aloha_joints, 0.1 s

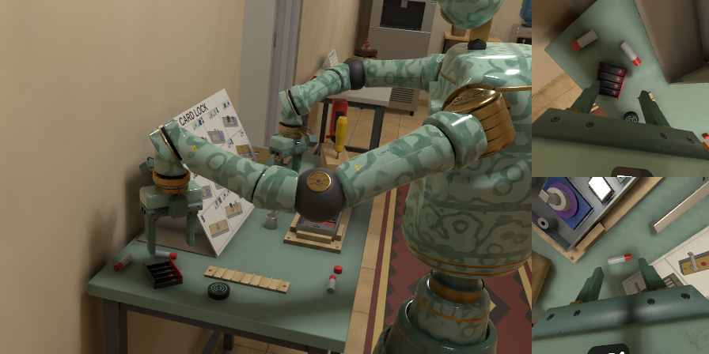R joints 87 30 -94 100 109 -99 -51, 468 -114 56, 1 0 -100, 46 89 0, 62. L joints 67 34 -43 60 98 -124 11, 596 354 68, 0 -1 -100, -71 -70 1, 70. Torso joints 324. Base. Camera 208 1251 613, 21 -90 -37, -96 -26 8
[1.171, 0.588, -0.755, 1.054, 1.708, -2.166, 0.194, 0.63, 1.518, 0.527, -1.646, 1.751, 1.899, -1.724, -0.895, 0.56, 0.324, 0.000, 0.000, 0.000]

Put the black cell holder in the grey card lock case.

[1.206, 0.547, -0.746, 0.922, 1.622, -2.096, 0.075, 0.63, 1.518, 0.528, -1.646, 1.751, 1.899, -1.724, -0.894, 0.56, 0.324, 0.000, 0.000, 0.000]
